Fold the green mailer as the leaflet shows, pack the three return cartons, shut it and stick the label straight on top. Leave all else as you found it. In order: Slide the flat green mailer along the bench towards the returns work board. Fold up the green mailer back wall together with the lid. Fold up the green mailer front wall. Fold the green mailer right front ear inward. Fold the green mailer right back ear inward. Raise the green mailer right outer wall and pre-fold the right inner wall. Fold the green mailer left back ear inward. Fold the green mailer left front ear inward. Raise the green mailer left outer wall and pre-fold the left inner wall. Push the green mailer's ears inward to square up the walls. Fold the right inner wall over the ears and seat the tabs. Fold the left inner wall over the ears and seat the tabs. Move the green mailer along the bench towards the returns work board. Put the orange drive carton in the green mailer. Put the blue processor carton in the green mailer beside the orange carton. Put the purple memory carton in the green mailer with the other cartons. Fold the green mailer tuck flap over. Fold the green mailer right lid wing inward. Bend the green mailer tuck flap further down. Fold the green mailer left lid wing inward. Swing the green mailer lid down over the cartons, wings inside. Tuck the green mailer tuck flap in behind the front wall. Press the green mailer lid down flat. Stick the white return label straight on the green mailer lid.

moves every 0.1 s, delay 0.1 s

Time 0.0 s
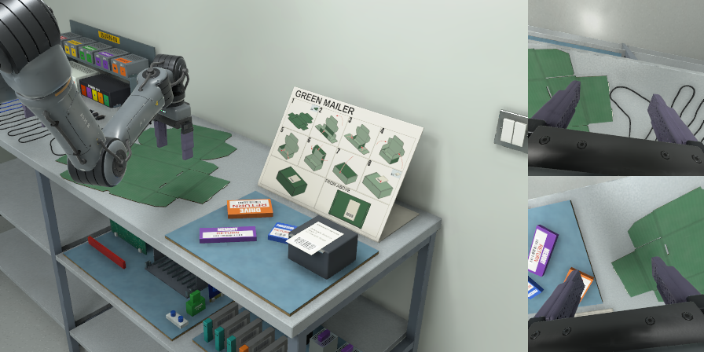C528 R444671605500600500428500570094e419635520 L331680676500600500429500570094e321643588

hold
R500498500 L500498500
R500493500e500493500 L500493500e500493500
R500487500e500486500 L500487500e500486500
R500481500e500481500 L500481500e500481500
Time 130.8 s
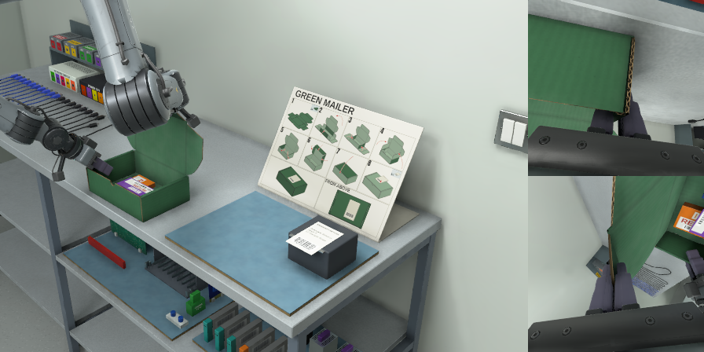C528 R438650625492551585454574451006e445594492 L389703640547573550427500568013e299605588

R502505502518501484500
R501505501517500484500
R500505500517500484500
R499505499517500484500
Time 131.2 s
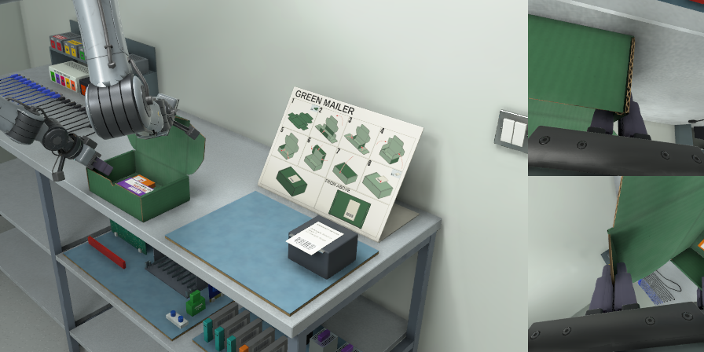C528 R439653625501528596474593473006e438596492 L389703640547573549427500568013e299605588

R499505499517501484500
R500505500517501484500
R500505501517501484500
R500505501515500486500
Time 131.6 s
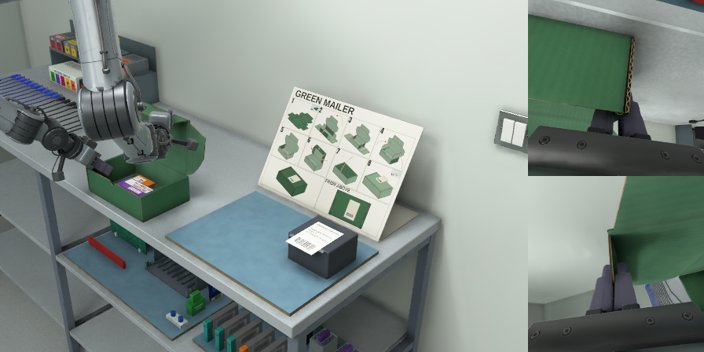C528 R438656624506503600497600497006e433600497 L389703640547573549427501569013e299605588

R500504500512500489500
R500502500508501492500
R500500500504501495500
R500500500501501499540
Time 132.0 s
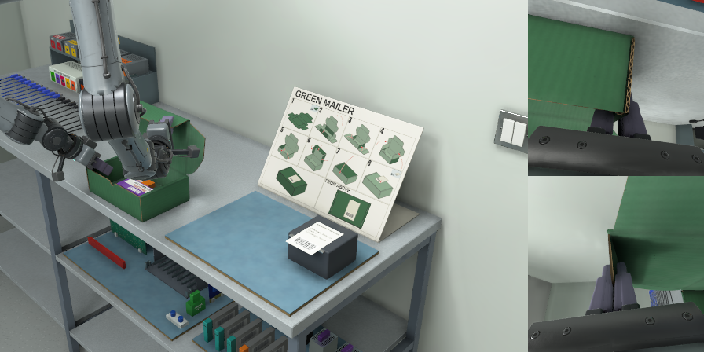C528 R438657624505490599509599510006e432602502 L389703640548573549428501569013e299605588

R500498500498500502540
R500497500494500505540
R500496499492500507540
R498496498491500508540
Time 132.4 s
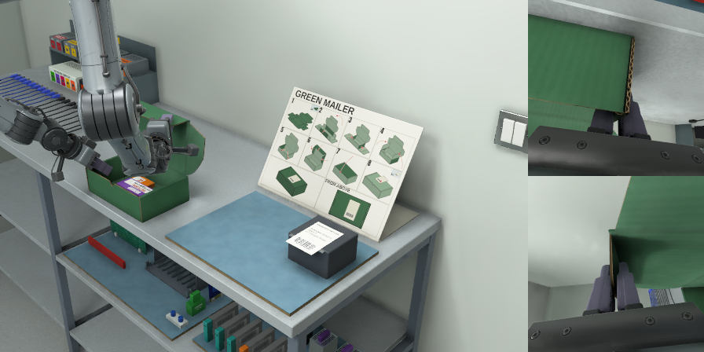C528 R438656624506498600502600502025e433601499 L388703640547573549428500569013e299605588

R498497497491500507540
R497497497493500506540 L500500500500501500532
R493493493493500506540
R488488486492500508526
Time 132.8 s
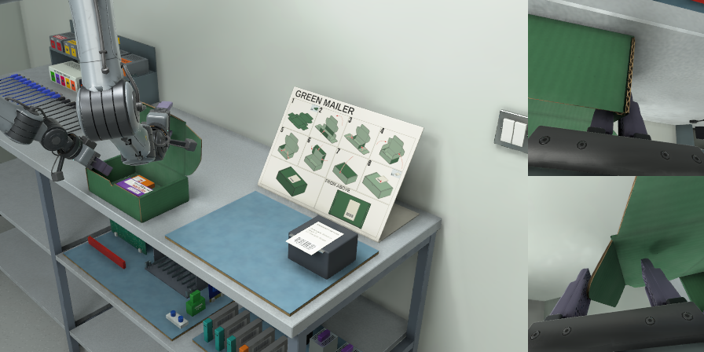C528 R436653623505510599491599490082e434598493 L388703640548573549428500569019e298605588

R484484478489501511500
R484482474486501515500 L501497499
R494488473486504518500 L498487498
R507495475488507519500 L497475497
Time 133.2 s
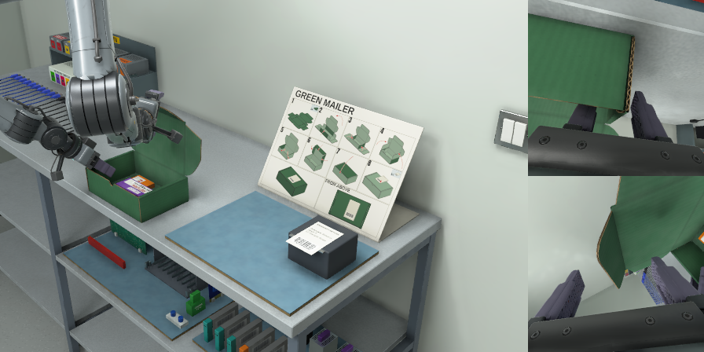C528 R431647612504530595469591473093e434589479 L388700639548573549428501570045e297604588

R514499477490508519500 L496468502500503501500
R519501479491510519500e502485484 L498466509499506501500e474493511
R520503481491511519500 L502470519498510501500
R518505482491512519500 L504476526498514502500
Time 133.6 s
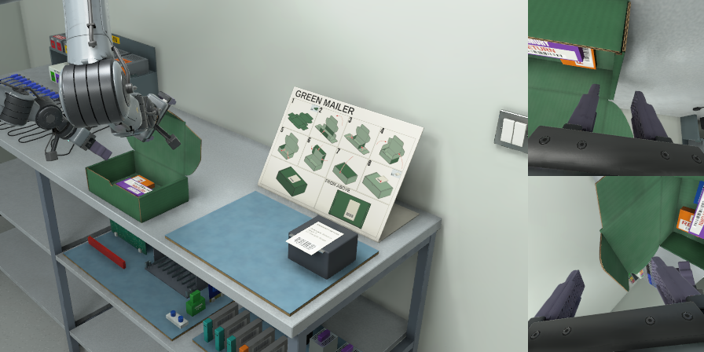C528 R437647602506545589439572468093e435582472 L387686643550575543435501576045e286601592

R519506485491513518500 L506478529498516502500
R517508488491513518460 L505479529498517501500
R515511493492514518460 L504479529498517500500
R515514497493515518460 L505479528498516500500
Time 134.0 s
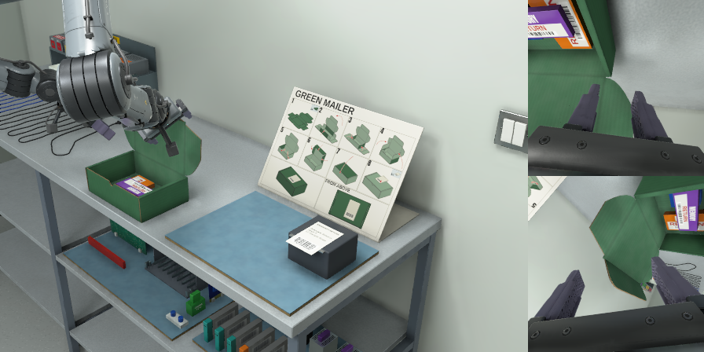C528 R445651596509558581416548475088e436579470 L390677655558577527456502590045e281599609

R514516501493515517460 L504481525498515500500
R512518505493515517471 L503485520498512500500
R511520509493516517500 L501492511499507500500
R510522511493517516500
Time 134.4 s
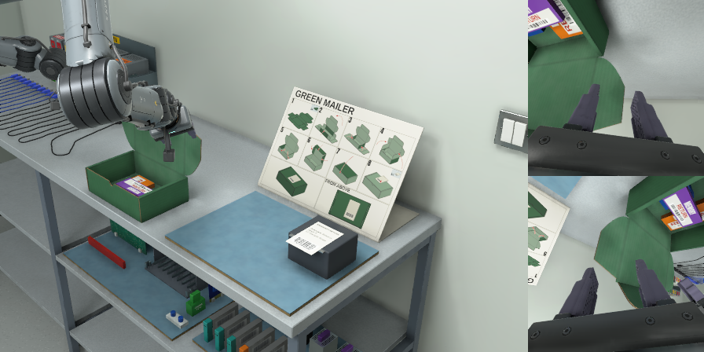C528 R451659598511568573403521494051e434585476 L392670664561577516472503596045e281597621

R510523511494518515500
R509522511495517514500
R507518510495514512500
R506513507496511509500
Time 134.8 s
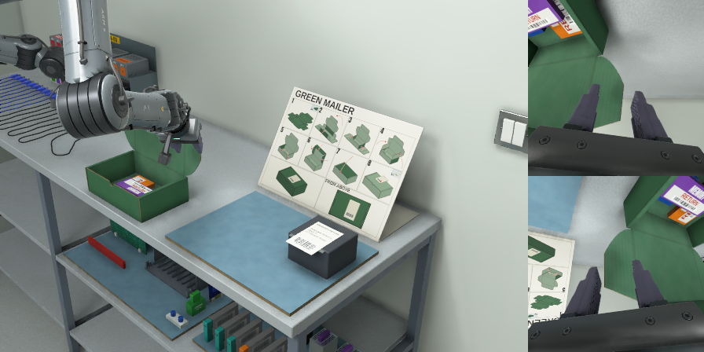C528 R455668603512576564402500518045e430594485 L392670664561577515472503596045e281597622

R503507503498506504500
R501502501499502501500
hold
hold
